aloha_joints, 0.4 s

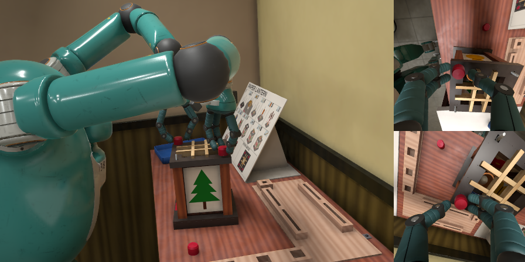R joints 102 50 -73 100 100 -91 -35, 451 -81 213, -1 1 -100, -31 95 1, 31, tips 0 -24 146, 12 24 146, -12 23 146. L joints 127 53 -100 118 -68 68 70, 366 68 212, 0 0 -100, 97 -22 0, 31, tips 0 25 145, 12 -24 146, -12 -24 146. Torso joints 470. Base. Camera 193 -922 506, 22 94 -27, 97 -25 -9
[2.211, 0.921, -1.754, 2.066, -1.180, 1.187, 1.222, 0.25, 0.000, 0.025, 0.145, 0.012, -0.024, 0.146, -0.012, -0.024, 0.146, 1.777, 0.865, -1.269, 1.746, 1.741, -1.589, -0.616, 0.24, 0.000, -0.024, 0.146, 0.012, 0.024, 0.146, -0.012, 0.023, 0.146, 0.470, 0.000, 0.000, 0.000]

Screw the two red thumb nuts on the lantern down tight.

[2.322, 0.900, -1.892, 2.071, -1.117, 1.086, 2.144, 0.25, 0.000, 0.025, 0.145, 0.012, -0.024, 0.146, -0.012, -0.024, 0.146, 1.748, 0.849, -1.230, 1.734, 1.719, -1.622, -1.593, 0.25, 0.000, -0.024, 0.145, 0.012, 0.024, 0.146, -0.012, 0.023, 0.146, 0.471, 0.000, 0.000, 0.000]
